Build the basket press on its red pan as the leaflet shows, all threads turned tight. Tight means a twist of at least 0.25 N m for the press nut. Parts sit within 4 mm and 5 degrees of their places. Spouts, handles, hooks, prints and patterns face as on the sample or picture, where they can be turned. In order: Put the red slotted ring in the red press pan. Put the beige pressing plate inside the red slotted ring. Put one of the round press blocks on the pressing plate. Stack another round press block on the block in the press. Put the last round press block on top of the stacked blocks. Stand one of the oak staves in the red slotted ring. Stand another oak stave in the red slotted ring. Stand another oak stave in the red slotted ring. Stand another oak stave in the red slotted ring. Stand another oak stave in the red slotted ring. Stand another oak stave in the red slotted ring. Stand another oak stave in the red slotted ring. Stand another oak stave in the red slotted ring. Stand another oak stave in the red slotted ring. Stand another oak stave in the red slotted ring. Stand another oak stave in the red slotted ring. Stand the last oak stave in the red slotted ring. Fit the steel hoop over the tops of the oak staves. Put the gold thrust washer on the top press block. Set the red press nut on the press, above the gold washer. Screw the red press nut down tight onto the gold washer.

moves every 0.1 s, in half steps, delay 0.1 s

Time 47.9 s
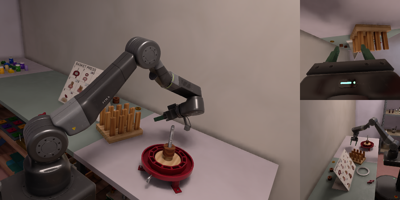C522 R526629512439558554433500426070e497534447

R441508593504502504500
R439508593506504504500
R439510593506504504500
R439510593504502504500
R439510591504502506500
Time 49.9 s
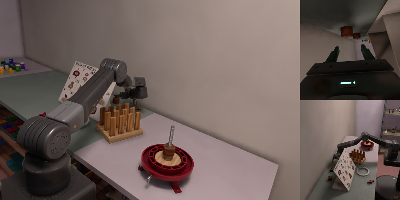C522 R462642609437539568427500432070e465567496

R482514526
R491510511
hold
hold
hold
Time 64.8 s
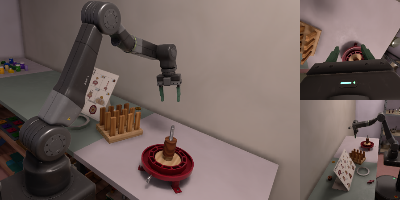C522 R537598496520598491592478467070e460510445

R518494529477470490500
R518494529475470492500
R518494529473472492500
R518494531473472494500
R518492531473472494500
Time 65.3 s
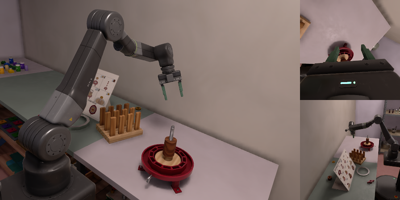C522 R543597505534591475594466503070e462516456

R518492529473474494500
R518494529474474496500
R518494529472474496500
R520492528470474496500
R520492528470476498500
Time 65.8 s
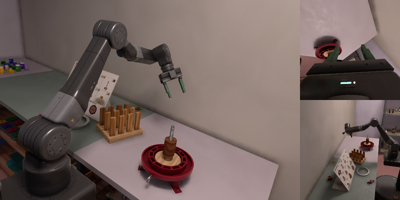C522 R548596514545582463588467534070e465525467

R518492529470476498500
R518492529468478499500
R518492529468478501500
R520494528468480501500
R520494528468480501500
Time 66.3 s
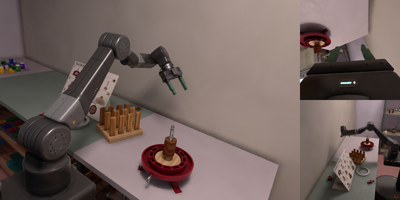C522 R553594522554569452578481560070e468538477

R521496532470482502500
R521498536474486502500
R521502532482490501500
R514508523490494501500
R507508511
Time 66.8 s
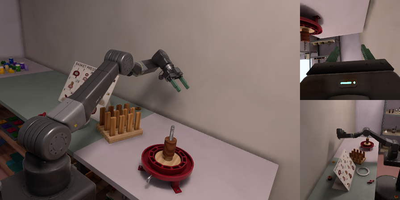C522 R559594531560557444568499573070e472557488

R502504504
R500500500500500498500
R500498498
hold
hold
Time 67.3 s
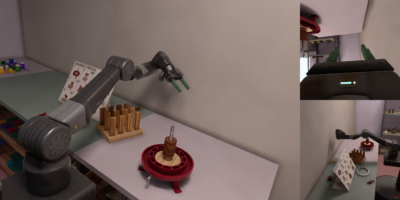C522 R560595533561556444567500574070e473562490

hold
hold
R500498494
hold
R500498494
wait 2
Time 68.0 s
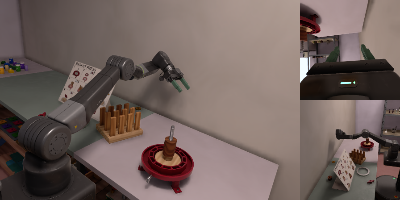C522 R560595533561556444567500574070e473561490

hold
B499506500
B497519499
R496498500 B494536499
B492549499
B491555499
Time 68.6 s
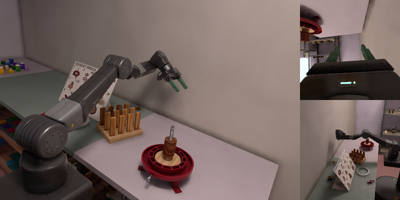C522 R555595535561556444568500574070e467561493

B491556498
B491551498
B493541498
B495527499
B498512500
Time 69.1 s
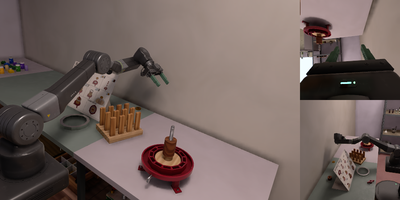C522 R531595548561556443568500573070e443562506

B500505500
B501509500
B500519500
B500528500
B501536499
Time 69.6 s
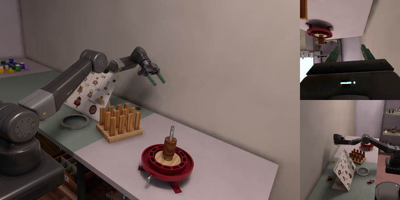C522 R525595551560556444568500573070e437562510

B501542499
B501548499
B501554499
B502560499
B501564499
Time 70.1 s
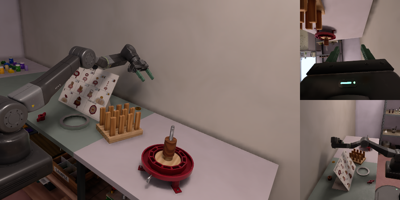C522 R507595566560556443568500573070e420562524

B501567499
B501570499
B502572499
B502573499
B502572499
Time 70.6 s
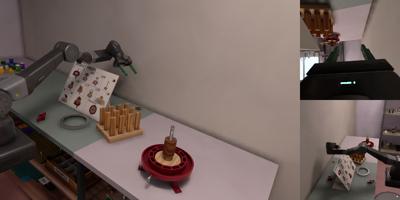C522 R479595588560556443569500573070e392562547

B502571499
B501570499
B501568499
B501564499
B502559499
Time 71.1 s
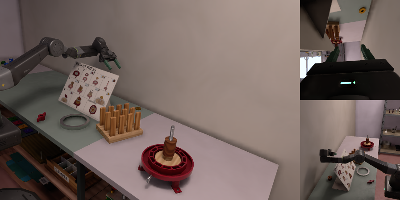C522 R451595612560556443569500573070e363562570

B501554499
B501548500
B501542500
B501535500
B501528499
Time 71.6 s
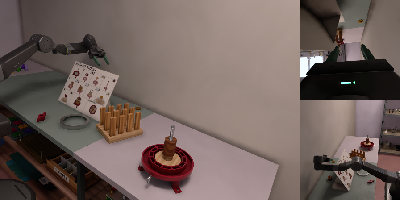C522 R429595629560556443569500572070e342562588

B500520499
B500511500
hold
hold
hold
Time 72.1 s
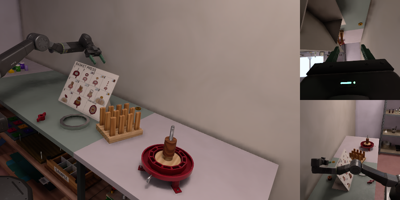C522 R423595635560556443569500572070e335562594

hold
R494508500
R488520503
R485540507
R485556509
